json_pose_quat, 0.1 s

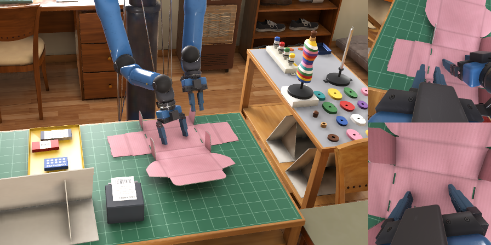R 660 -2 20, 41 18 -89, 39 -92 0, 93. L 587 106 103, 60 3 -80, 5 -100 0, 24. Base. Camera 2184 -420 1190, -79 23 -57, 24 97 6
{"right": {"position": [0.660, -0.002, 0.020], "rotation": [0.046, -0.954, -0.194, -0.225], "gripper": 0.093}, "left": {"position": [0.587, 0.106, 0.103], "rotation": [0.007, -0.948, -0.026, -0.318], "gripper": 0.024}, "base": [0.000, 0.000, 0.000]}

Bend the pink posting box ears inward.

{"right": {"position": [0.662, -0.004, 0.008], "rotation": [0.045, -0.955, -0.192, -0.221], "gripper": 0.094}, "left": {"position": [0.540, 0.104, 0.095], "rotation": [0.011, -0.940, -0.025, -0.339]}}
